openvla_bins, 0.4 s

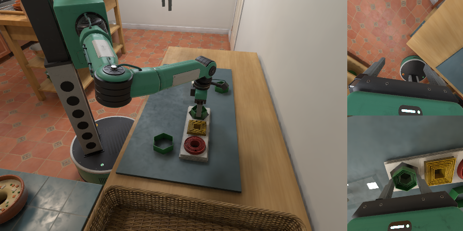R 116 -29 923, -1 75 66, -16 65 -74, 61. L -48 -751 1412, 0 75 66, 39 61 -69, 110. Base. Camera 1448, 0 -75 -66

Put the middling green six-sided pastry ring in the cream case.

128 134 134 128 128 128 128 128 128 128 128 128 128 255 128 128 128
